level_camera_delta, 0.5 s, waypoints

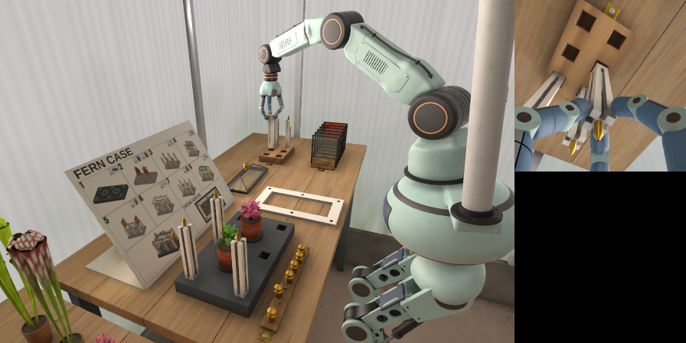R 51 318 1267, 0 100 1, -91 0 41, 22, tips 0 -19 146, 17 10 146, -17 9 146. Base. Camera 504, -1 42 91, 100 2 0

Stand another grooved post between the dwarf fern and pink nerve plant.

R500482497500500500486t500504499i494497498m506497498 B500500500
